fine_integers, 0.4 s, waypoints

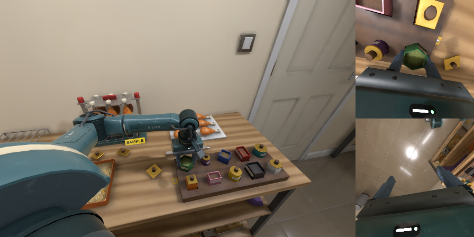R 330 -399 330, 0 0 -100, 0 100 0, 110. L 430 233 49, -1 0 -100, -71 70 1, 51. Base. Head 34 34. Camera 102 50 524, 68 47 -57, 56 -83 0
32959,-39934,33031,8,31408,14,11000,43014,23269,4910,12153,-28884,-60,5131,0,0,0,5993,6018

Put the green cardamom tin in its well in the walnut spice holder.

32984,-39909,33055,8,31413,13,11000,43007,23281,4733,12156,-28881,-54,6331,4,-12,-1,5991,6018
